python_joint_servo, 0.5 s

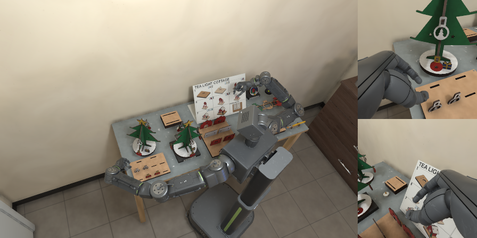R joints -31 70 60 126 111 -73 34, 370 -312 1141, -6 64 -77, 100 9 0, 8, tips 12 25 105, 13 54 106, 5 37 62, -8 34 55, -18 33 50. L joints 59 67 -64 49 135 -76 -40, 511 466 940, -21 -57 -80, -94 35 -1, 7, tips 12 -25 104, 13 -53 105, 6 -36 62, -9 -34 56, -18 -33 50. Torso joints 730. Base. Camera -186 810 2436, 41 -43 -80, -68 -73 5
right.servo_j([-0.533, 1.229, 1.041, 2.196, 1.936, -1.274, 0.586])
right.gripper.move(0.008)
right.move_thumb(0.012, 0.025, 0.105)
right.move_index(0.013, 0.054, 0.106)
right.move_middle(0.005, 0.037, 0.062)
right.move_ring(-0.008, 0.034, 0.055)
right.move_little(-0.018, 0.033, 0.050)
left.servo_j([1.027, 1.169, -1.111, 0.851, 2.352, -1.323, -0.693])
left.gripper.move(0.007)
left.move_thumb(0.012, -0.025, 0.104)
left.move_index(0.013, -0.053, 0.105)
left.move_middle(0.006, -0.036, 0.062)
left.move_ring(-0.009, -0.034, 0.056)
left.move_little(-0.018, -0.033, 0.050)
torso.move(0.730)
base.move(0.000, 0.000, 0.000)

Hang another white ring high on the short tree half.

right.servo_j([-0.533, 1.229, 1.040, 2.196, 1.936, -1.272, 0.585])
right.move_index(0.013, 0.055, 0.106)
right.move_middle(0.006, 0.037, 0.062)
left.servo_j([1.012, 1.106, -1.117, 0.731, 2.359, -1.349, -0.771])
left.gripper.move(0.008)
left.move_thumb(0.012, -0.024, 0.104)
